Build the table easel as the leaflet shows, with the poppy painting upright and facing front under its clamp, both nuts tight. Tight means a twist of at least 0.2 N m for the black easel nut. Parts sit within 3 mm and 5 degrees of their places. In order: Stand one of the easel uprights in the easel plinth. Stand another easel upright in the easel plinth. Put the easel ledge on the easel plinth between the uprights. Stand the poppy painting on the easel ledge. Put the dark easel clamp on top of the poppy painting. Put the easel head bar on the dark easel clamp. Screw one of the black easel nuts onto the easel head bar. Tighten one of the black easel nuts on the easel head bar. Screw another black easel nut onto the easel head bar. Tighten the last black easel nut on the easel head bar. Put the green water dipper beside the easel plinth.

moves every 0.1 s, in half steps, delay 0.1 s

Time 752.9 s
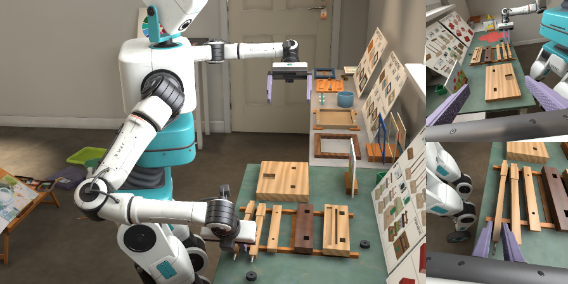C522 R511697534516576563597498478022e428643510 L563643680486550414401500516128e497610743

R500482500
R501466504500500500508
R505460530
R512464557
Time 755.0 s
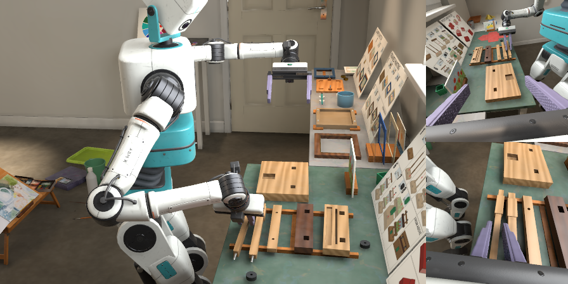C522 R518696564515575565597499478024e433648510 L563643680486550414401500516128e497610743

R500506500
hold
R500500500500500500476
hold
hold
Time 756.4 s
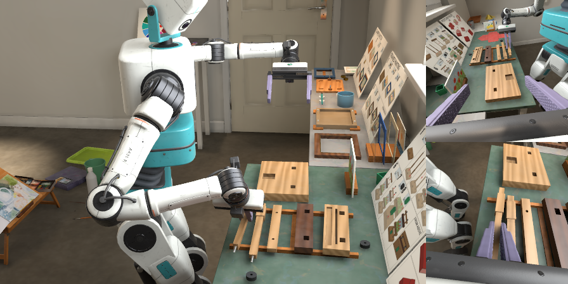C522 R518688564516575564597499478013e434646509 L563643680486550414401500516128e497610743

R500464500
R500480500
hold
hold
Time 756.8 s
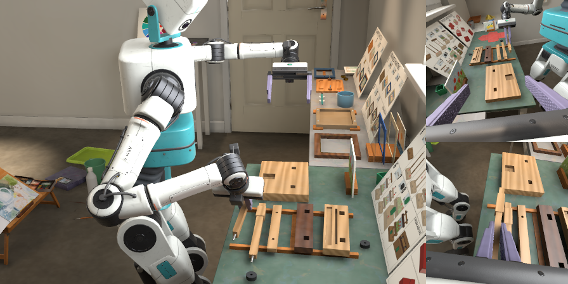C522 R518682564515575564597499478013e435645507 L563643680486550414401500516128e497610743

hold
R505496505501506506500
R509494510503514514500
R512492516505518519500
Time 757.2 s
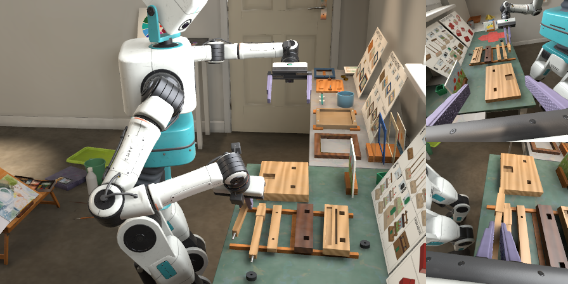C522 R519681565515575565596504473013e437646507 L563643680486550414401500516128e497610743

R515490519503522522500
R517488520504526526500
R518488522506528525500
R517490520506528525500
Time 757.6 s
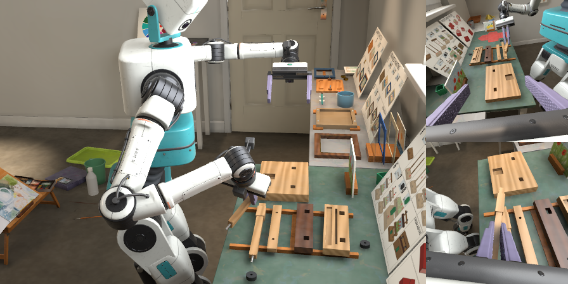C522 R523679569513575565587523456013e444646504 L563643680486550414401500516128e497610743

R515490521506526525500
R515488521505526528500
R515488519505528528500
R517490519506528525500
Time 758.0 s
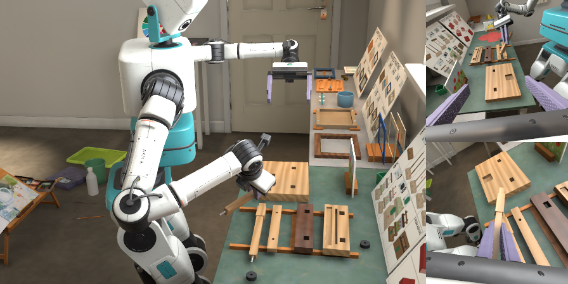C522 R526676574511575565569541441013e452646502 L563643680486550415401500516128e497610743

R517490520506526525500
R515488521507526527500
R515488519507528527500e532508505
R517488520506528525500
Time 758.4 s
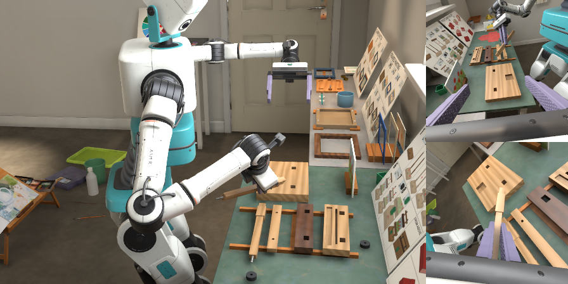C522 R530674578509574566546556431013e460647501 L563643680486550415401500516128e497610743

R515490521504526526500
R515490521504526526500
R517488520506528525500
R517488520507528527500
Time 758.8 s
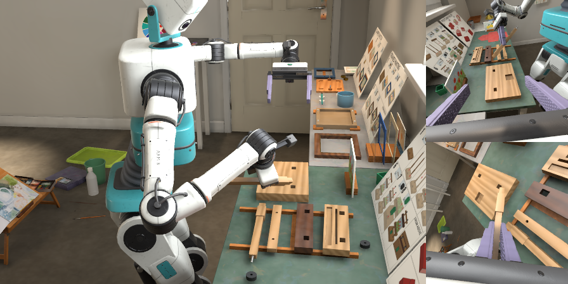C522 R533672583508573567519565427013e467648502 L563643680486550415401500516128e497610743

R518488522507526527500
R518488522504526526500
R518488522504528526500
R518488522506528525500
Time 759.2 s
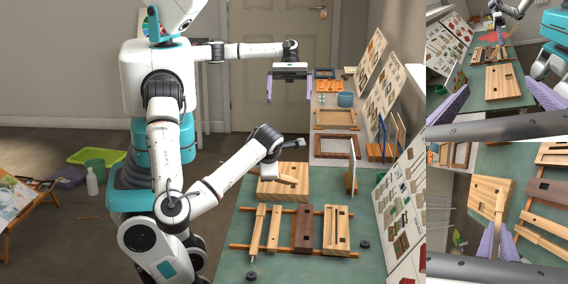C522 R537669588507573568490569428013e474649503 L563643680486550415401500516128e497610743

R518486522507526527500
R520486522507526527500
R520488522506526525500
R518488522506528525500
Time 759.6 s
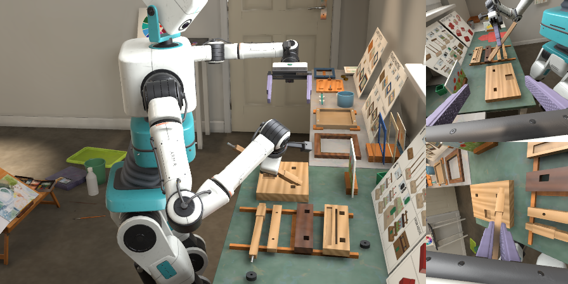C522 R541667593506571571463567436013e481651506 L563643680486550415401500516128e497610743

R516488523504528526500e526512521
R517488520504526526500
R517488520507526527500
R517488520507528527500
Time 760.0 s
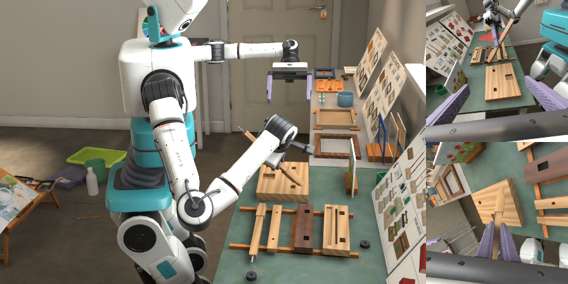C522 R545664597507569572438559449013e487653510 L563643680486550414401500516128e497610743

R517490520504528526500
R517490520504526526500
R517488520506526525500
R515488521507528527500
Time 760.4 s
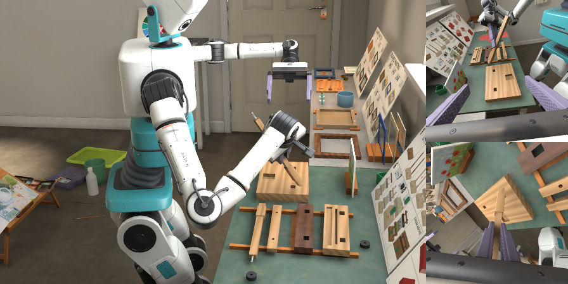C522 R549662602508568573418546466013e492654514 L563643680486550414401500516128e497610743

R515488519507528527500
R517488519504526526500
R519488520504526526500
R518490522506526525500
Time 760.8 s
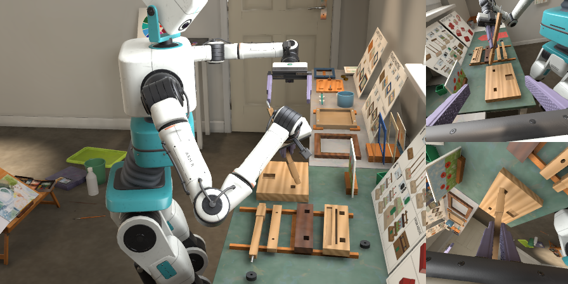C522 R553659606509567574405529486013e496655518 L563643680486550414401500516128e497610743

R518490522506526525500
R519488520505528528500
R517490520504526526500e519508528
R517500519505522521500
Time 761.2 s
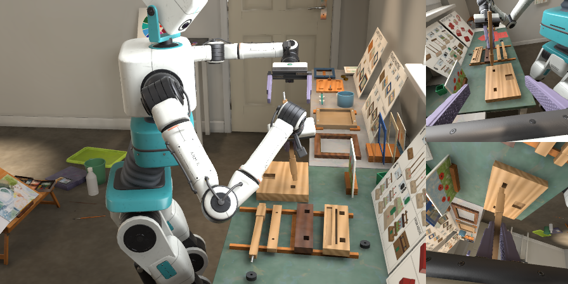C522 R557657611511566574401509506013e501657524 L563643680486550414401500516128e497610743

R512514516504518517500
R506528509502512510500
R502534501
R502522500
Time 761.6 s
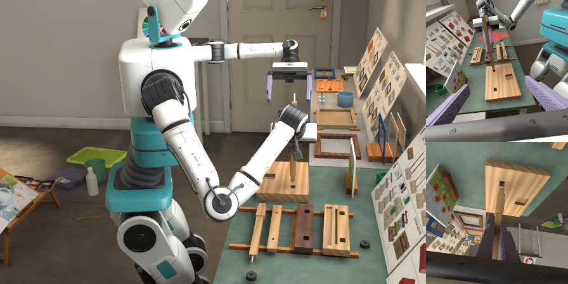C522 R559662613512565575401501516013e499659526 L563643680486550414401500516128e497610743

R500508500
hold
hold
R500504500499500502500
R500508500
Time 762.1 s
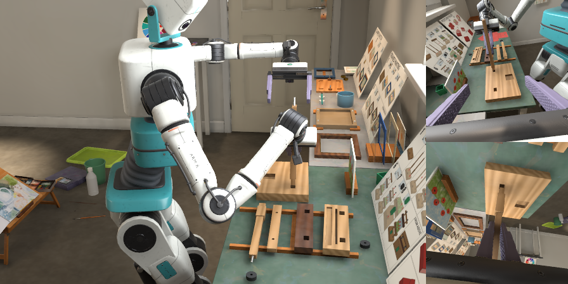C522 R558664613512565575401501516013e499659526 L563643680486550414401500516128e497610743

R500512502498500500500
R500516500
R500516500
R500516500
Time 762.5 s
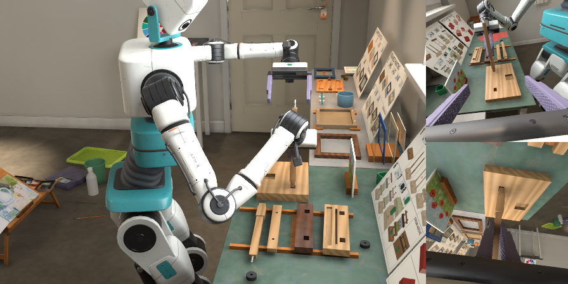C522 R559666613512566574401500516013e497660526 L563643680486550414401500516128e497610743

R500518500
R500518500
R500516500
R500514500
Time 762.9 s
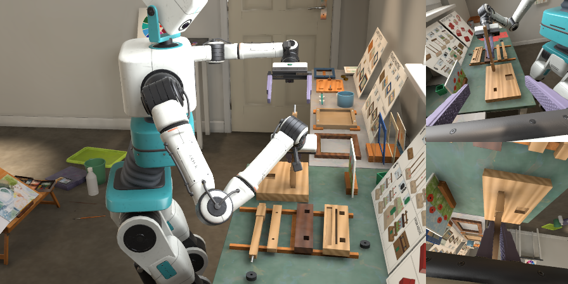C522 R559670613512566574401500516013e496661526 L563643680486550414401500516128e497610743

hold
hold
R500502500500500500529
hold
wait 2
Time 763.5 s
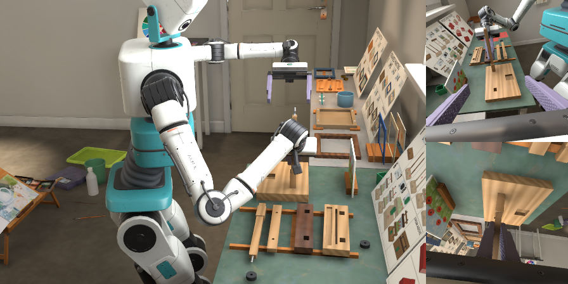C522 R559672613512566574401500516013e495661526 L563643680486550414401500516128e497610743

hold
hold
R499498496
R495488481
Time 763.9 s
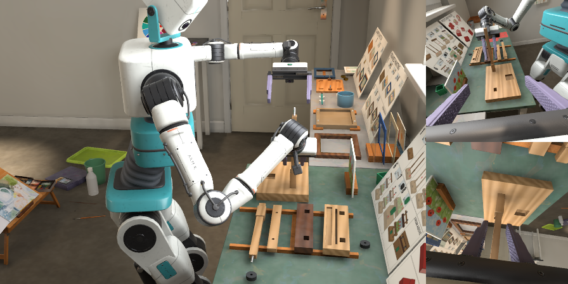C522 R559672613512566574401500516042e495661526 L563643680486550414401500516128e497610743

R492480461500500500494
R491474445499496494500
R487474439497490488500
R487488454498484482500
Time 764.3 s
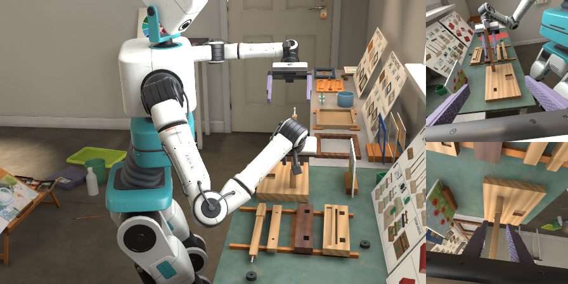C522 R557667604513566574401503514042e492657518 L563643680486550414401500516128e497610743

R487502472496478476500
R487508482495476472500
R487508482495476470500
R488508484495476470500e475500490
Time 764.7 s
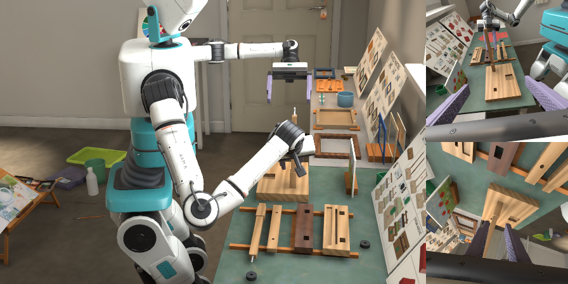C522 R554667598513566574402522497036e486656513 L563643680486550414401500516128e497610743

R488508484495476470500
R490508484495476472500
R490510484495478472500
R490508484495478472500
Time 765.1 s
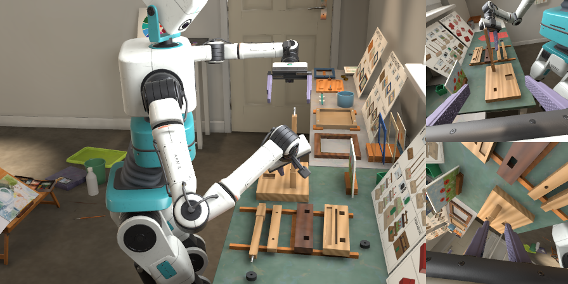C522 R551669594514566574412542479036e481655511 L563643680486550414401500516128e497610743

R488508484495476470500
R488508484495476470500
R488508484495476472500
R490508484495476472500
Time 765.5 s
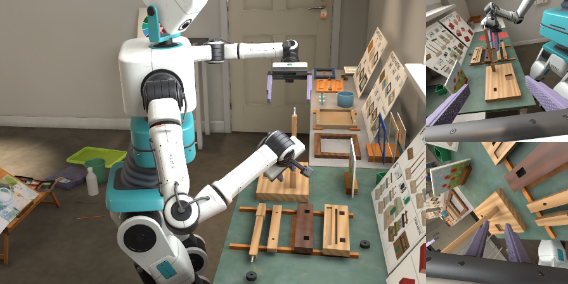C522 R549671591516566574429559463036e476654508 L563643680486550414401500516128e497610743

R488508484495476472500
R488508484495476470500
R488508484495478470500
R488508484495478472500e473502498
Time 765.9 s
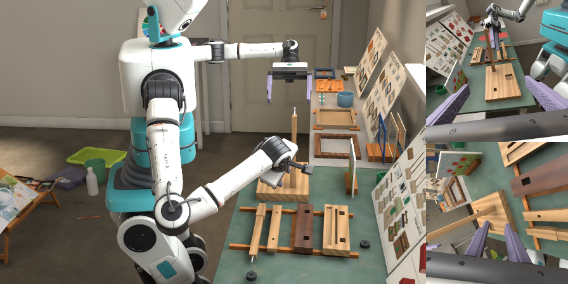C522 R546673587517565574451571449036e470653506 L563643680486550414401500516128e497610743

R487508482495476472500
R487508482495476472500
R487508482495476470500
R488510484495476470500
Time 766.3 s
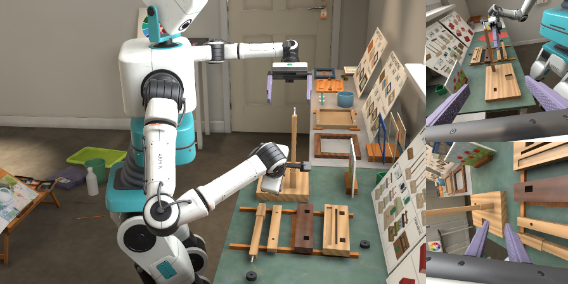C522 R544674583518564575477577440036e464652505 L563643680486550414401500516128e497610743

R486510485495476472500
R487508482495476472500
R487508482495476472500
R486508483495476472500
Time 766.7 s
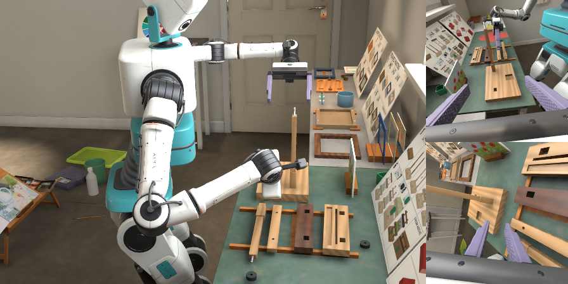C522 R541676580518563576506576436036e459652505 L563643680486550414401500516128e497610743

R487508482495476470500
R488510484495476470500
R488508484495476472500
R488508484495478472500
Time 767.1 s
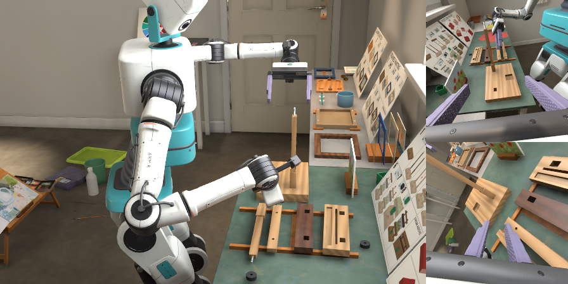C522 R538678576518562577534570437036e454651505 L563643680486550414401500516128e497610743

R488508484495478470500
R488508484495476470500
R488508484495476472500
R488508484495476472500
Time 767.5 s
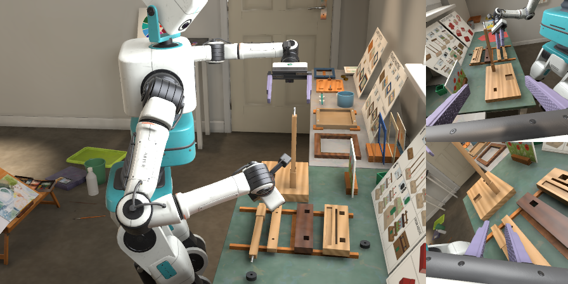C522 R535680572518561578559557442036e450651506 L563643680486550414401500516128e497610743

R488508484495476472500
R488508484495476470500
R488508484495476470500
R486508485495476472500
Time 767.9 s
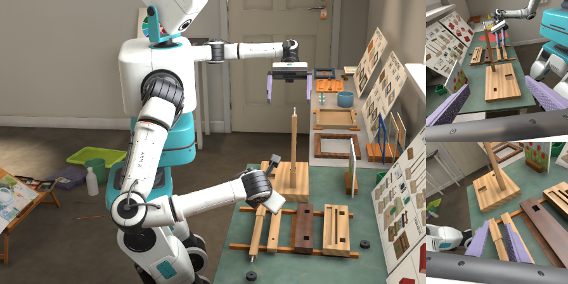C522 R532682569517560578579539453036e447651507 L563643680486550414401500516128e497610743

R488508484495476472500e490506509
R488508484495476472500
R488508484495476472500
R486508485495478472500
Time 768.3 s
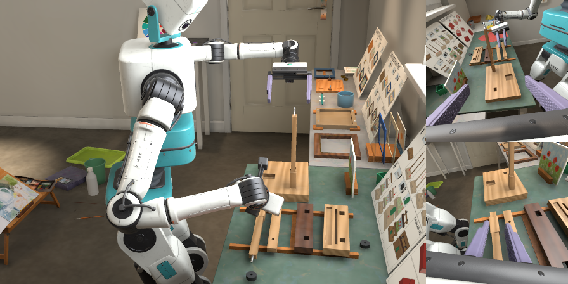C522 R530683565515559579593519468036e445652509 L563643680486550414401500516128e497610743

R486508485496480474500
R491506488497484480500
R494504491497488486500
hold
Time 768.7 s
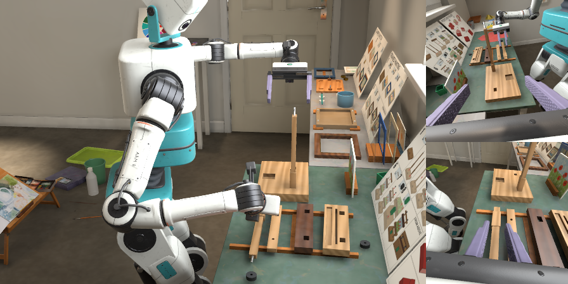C522 R527685563515558580598502480036e442652509 L563643680486550414401500516128e497610743

R500502498500498498500
hold
R500500500
R500502500
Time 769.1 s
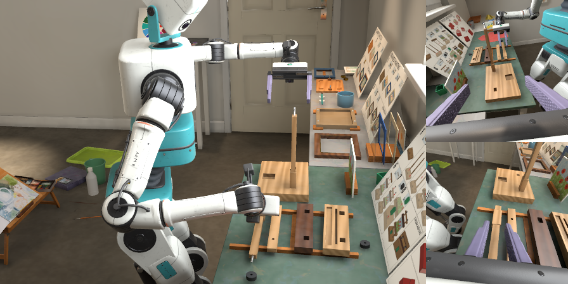C522 R527685562514559580598500482036e442652509 L563643680486550414401500516128e497610743

R500514500
R500530502
R499540502
R500542500
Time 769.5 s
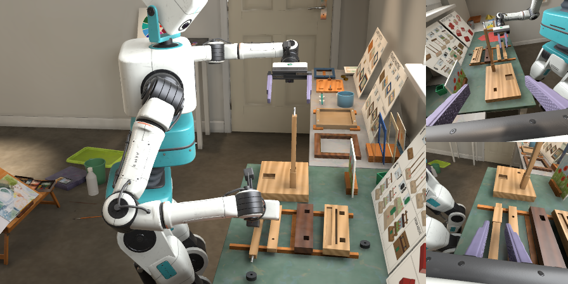C522 R527691562514559580598500482036e442653511 L563643680486550414401500516128e497610743

R500538500
R500532500
R500518500
hold
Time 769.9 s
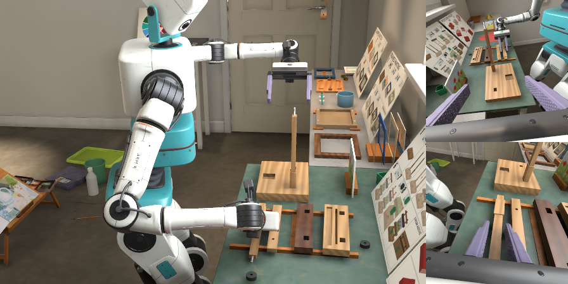C522 R527697562514558580598500482036e442654512 L563643680486550414401500516128e497610743

hold
R500500500498500500464
hold
R500500500500500500500
hold
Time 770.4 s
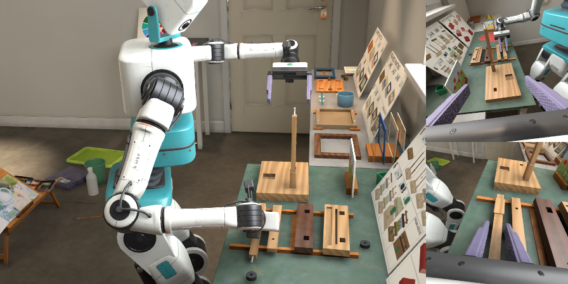C522 R527697562514559579598500482036e442654512 L563643680486550414401500516128e497610743

hold
hold
R500496500
R500482500
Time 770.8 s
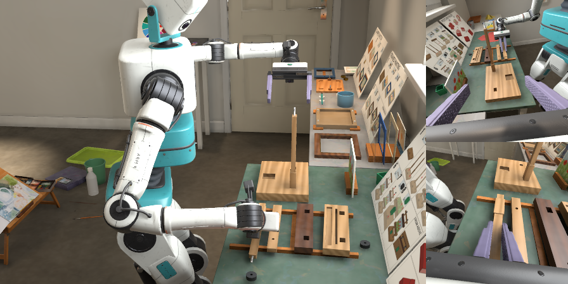C522 R527697562514559579598500482019e442654512 L563643680486550414401500516128e497610743

R500464500
R500450500
R498444500
R500450500
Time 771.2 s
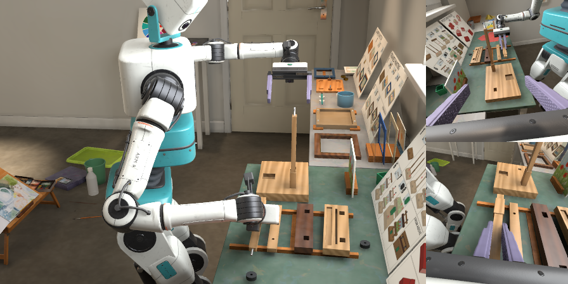C522 R527689562515559579598500482019e442652509 L563643680486550414401500516128e497610743

R500462500
R500480500
hold
hold
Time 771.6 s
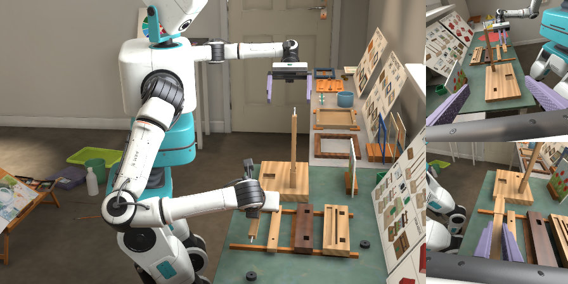C522 R527682562514559579598500482019e443650508 L563643680486550414401500516128e497610743

hold
R503494514495496497500
R507486527490490492500
R510478541483486488500e532500488
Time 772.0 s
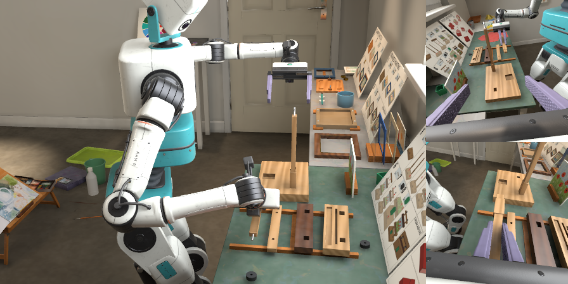C522 R528681565513562578599497486019e445650507 L563643680486550414401500516128e497610743

R510474551480482484500
R511470555477480483500
R513470554477478483500
R513470554477478481500
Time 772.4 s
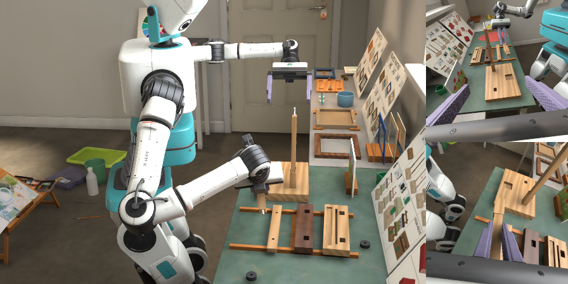C522 R530675577510573567599484503019e458648502 L563643680486550415401500516128e497610743

R513470554477478481500
R513470552477480483500
R512470551477480483500e609494515
R512470551477478483500e614506536
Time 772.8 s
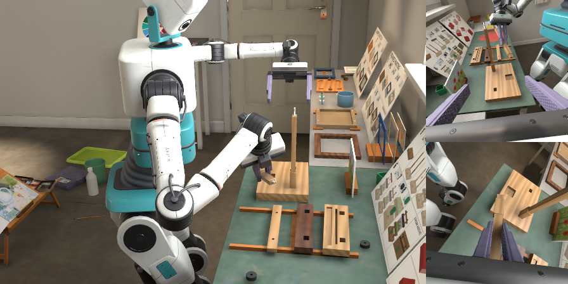C522 R533668588511583554594473522019e481645501 L563643680486550415401500516128e497610743

R513470552477478483500e618506552
R517468552477478483500e618488556
R517466552477478481500e618466556
R514468550477478481500e613452559
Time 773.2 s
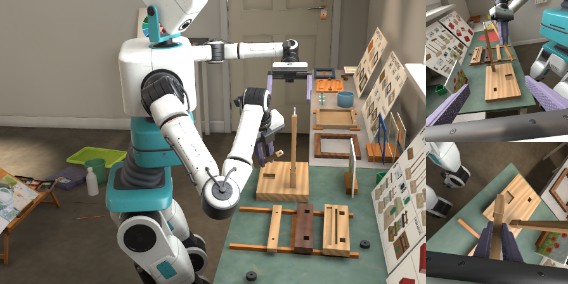C522 R536662600515590540584467543019e507642513 L563643680486550415401500516128e497610743

R514468550477478483500e604446565
R517468552477478483500e596436571
R517468553477478483500e586426574
R515466554477478483500e576416576
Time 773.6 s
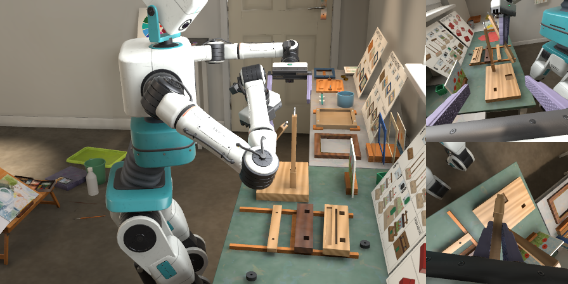C522 R540655611521594526571467562019e529628528 L563643680486550415401500516128e497610743

R515466554477478483500e564410577
R519470553477478483500e549406576
R523474554477478483500e537408575
R525482552477478481500e526414572
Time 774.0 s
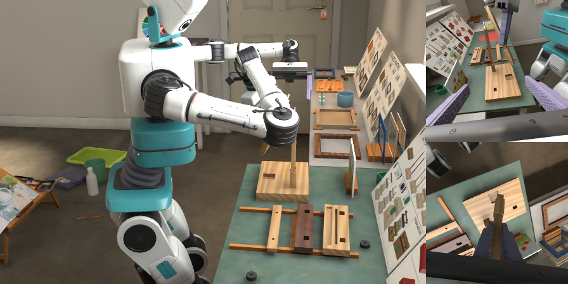C522 R544649623530594512555472578019e541608545 L563643680486550415401500516128e497610743

R529490551477478481500e515416568 Le500500500
R535500549477480483500e506422568
R538508548477480483500e502444565
R542516545477478483500e498472566
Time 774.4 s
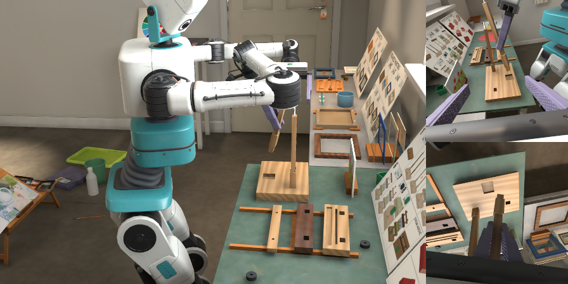C522 R551649633542591500539482590019e543592561 L563643680486550414401500516128e497610743

R543522543477476483500
R545524542479478482500
R543528543479480482500
R535534535482482486500
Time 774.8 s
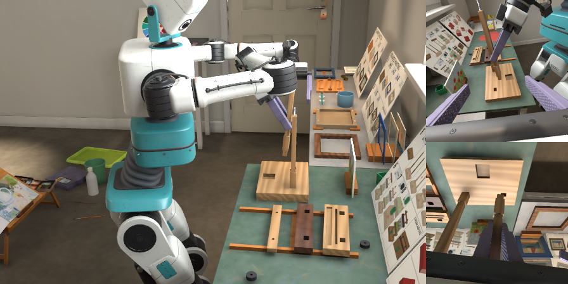C522 R561654643554584492522495597019e541591575 L563643680486550415401500516128e497610743

R525540525487486491500
R513542513495492495500
R503538505
R499522502
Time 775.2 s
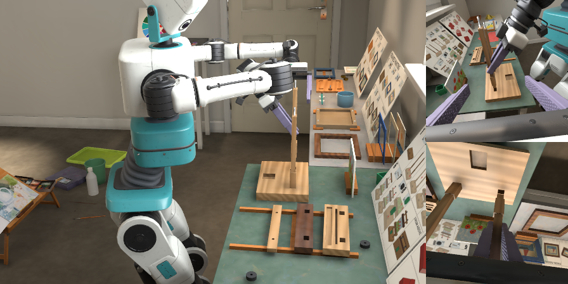C522 R565663646558581491516500599019e541594580 L563643680486550415401500516128e497610743

hold
R500502500500500500500
hold
hold
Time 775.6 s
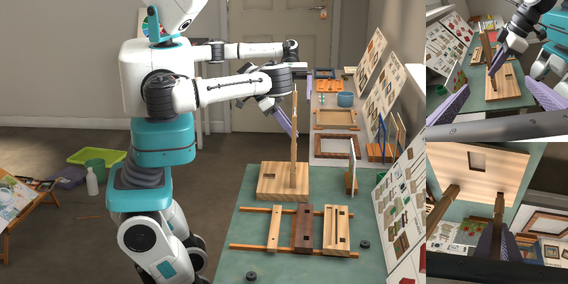C522 R565664646558581491516500599019e541595580 L563643680486550414401500516128e497610743

R500504500
R501510498
R501514498
R500516500
